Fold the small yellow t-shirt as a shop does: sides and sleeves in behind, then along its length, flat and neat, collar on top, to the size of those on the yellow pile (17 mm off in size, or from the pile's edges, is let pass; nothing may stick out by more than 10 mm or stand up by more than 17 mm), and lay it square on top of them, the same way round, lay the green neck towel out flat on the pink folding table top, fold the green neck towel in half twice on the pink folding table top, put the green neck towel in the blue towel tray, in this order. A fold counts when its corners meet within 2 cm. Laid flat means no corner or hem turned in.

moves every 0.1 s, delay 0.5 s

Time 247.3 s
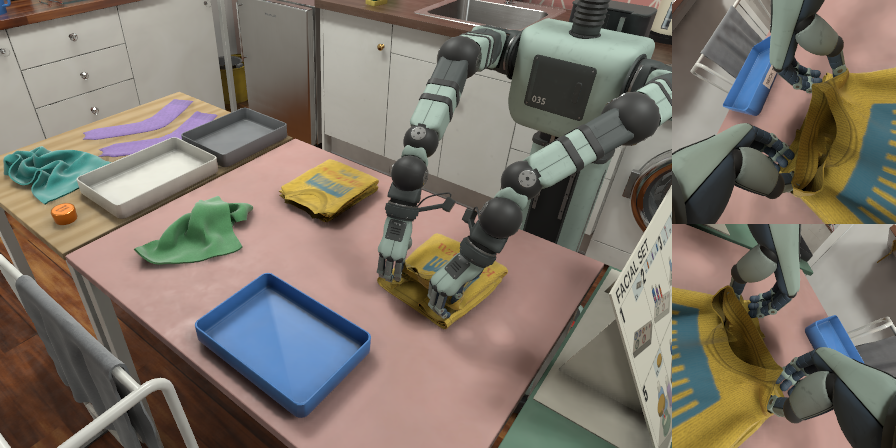C536 R532674446505599512462513408018t513524604i518555605m503555605r490555602e567591522 L553675424512599506591487538017t512476605i518445605m503446605r490445602e630596457

R497491501495500502500 L500491498498500505500
R499489503496500502500 L502488500498500505500
R500486504496500502500 L503485501498500504500
R500482505496500502500 L503482502498500504500
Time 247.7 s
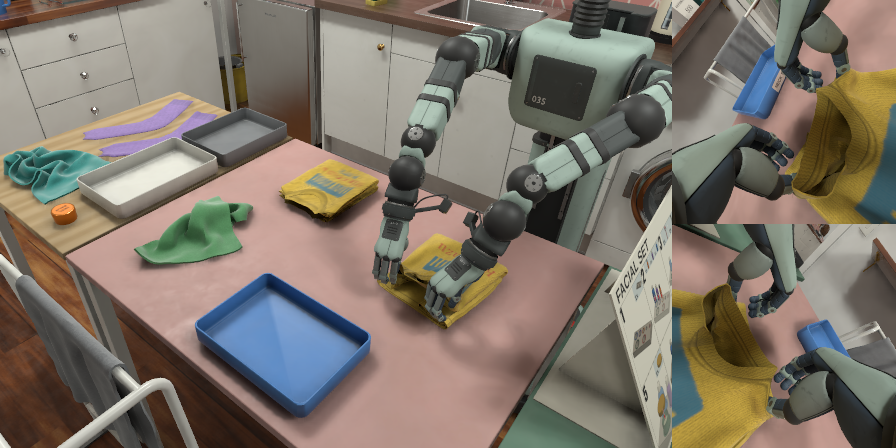C536 R530673443502600504462505408021t513523604i518556605m503556605r490557602e566591522 L551674420505600502592494539021t512477605i518444605m503444605r490443602e631596456

R500479505496500501500 L503479502498500503500
R500479505497500501500 L504479501499500503500e509491496
R500487504 L503486501e505497497
R501495502 Le500502499
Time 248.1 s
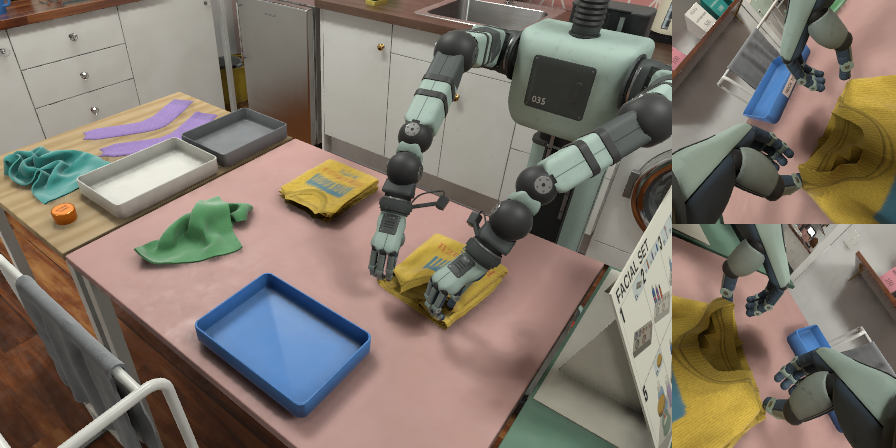C536 R528670443499600497462497408022t513522604i518556605m503556605r490557602e565587524 L550670419497600499592503539022t512478605i518443605m503443605r490443602e635594453

hold
hold
hold
L501499502
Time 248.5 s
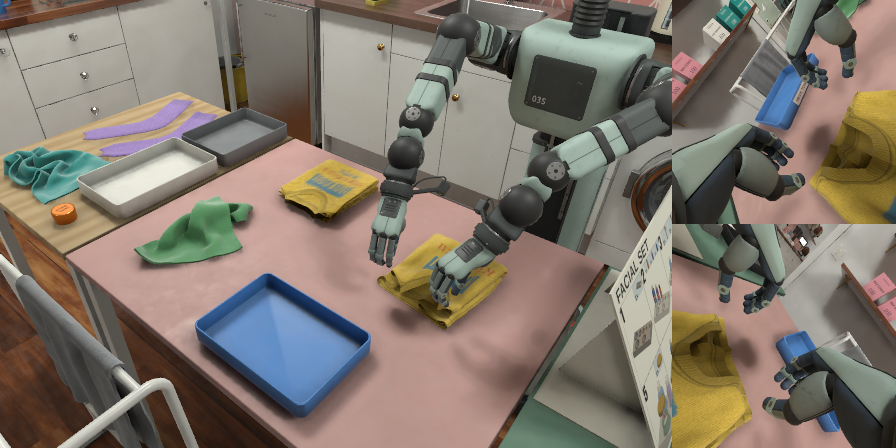C536 R527661444496600491462490408022t513522604i518556605m503556605r490557602e566579526 L551661419491600497592509539022t512478605i518443605m503443605r490443602e640588451

hold
L501499502
hold
hold
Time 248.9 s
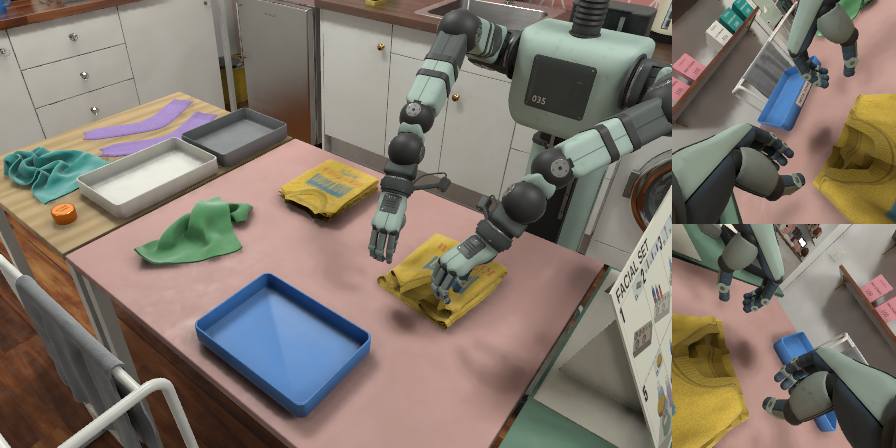C536 R527661444496600492462491408022t513522604i518556605m503556605r490557602e566578526 L551661419492600497592509538022t512478605i518443605m503443605r490443602e640588451

R505501505t500498500i500501500m500502500r500501500 L504500506500500499500t500501500i500499500m500499500r500499500
R510502509501500499500 L508501511500501499500
R514502512t500497500i500503500m500503500r500503500 L512502514500501499500t500504500i500497500m500497500r500497500
R516503513502500500500t500499500i500502500m500501500r500501500 L514503515501501498500t500501500i500499500m500499500r500499500
R517504514503499499500t500496500i500504500m500504500r500504500 L515504517501501498500t500504500i500496500m500496500r500496500
